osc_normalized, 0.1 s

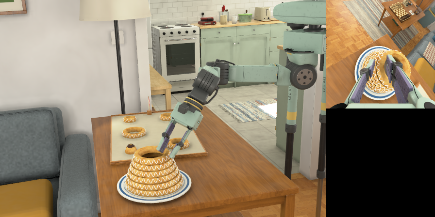R 965 136 140, 64 4 -77, 47 -81 35, 30. Base. Camera 1523 1100 614, -47 -83 -29, -86 51 -5

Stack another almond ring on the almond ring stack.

[-0.068, -0.079, 0.060, 0.009, -0.006, -0.041, 0.49, 0.000, 0.000, 0.000]
